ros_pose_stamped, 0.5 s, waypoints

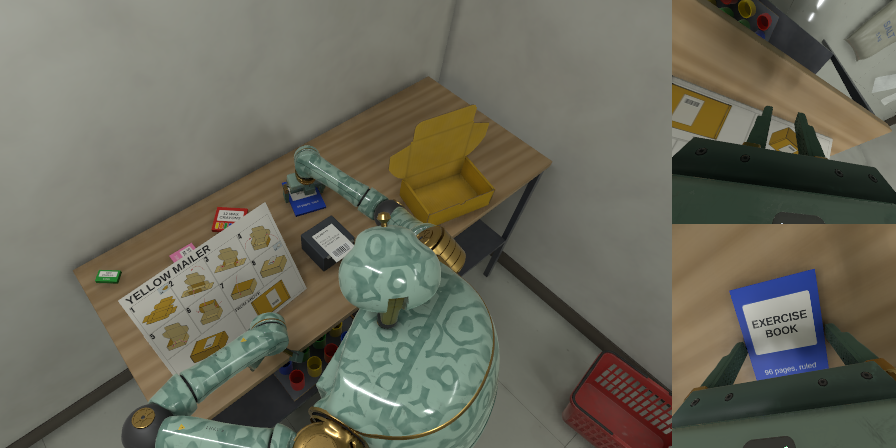R 591 -468 817, 20 -14 -97, -61 -79 -1, 110. L 386 74 878, 33 -1 -95, 3 100 -1, 32. Base. Camera -13 384 2057, 29 -52 -80, -86 -51 1
right_pose: {position: {x: 0.5914, y: -0.4679, z: 0.8168}, orientation: {x: 0.939, y: -0.322, z: 0.116, w: 0.035}}
right_gripper: {position: 0.1097}
left_pose: {position: {x: 0.3855, y: 0.0736, z: 0.8782}, orientation: {x: 0.013, y: 0.986, z: -0.005, w: 0.165}}
left_gripper: {position: 0.0324}
base: {forward: 0.0000, left: 0.0000, turn_left: 0.000}

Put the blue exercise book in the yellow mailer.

right_pose: {position: {x: 0.5917, y: -0.4678, z: 0.8166}, orientation: {x: 0.938, y: -0.325, z: 0.116, w: 0.037}}
right_gripper: {position: 0.1067}
left_pose: {position: {x: 0.3854, y: 0.0737, z: 0.8779}, orientation: {x: 0.013, y: 0.986, z: -0.005, w: 0.165}}
base: {forward: -0.0001, left: -0.0002, turn_left: 0.000}
